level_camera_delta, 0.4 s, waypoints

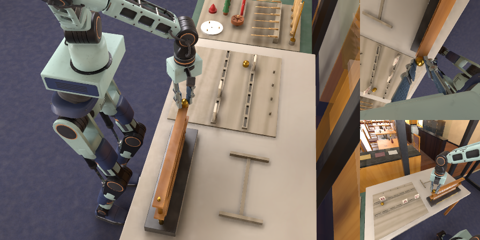R 13 937 851, 0 100 1, -88 0 -47, 27. Base. Camera 1145, 0 77 63, 100 0 0

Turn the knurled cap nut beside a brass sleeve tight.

R502501500500605501474 B500500500
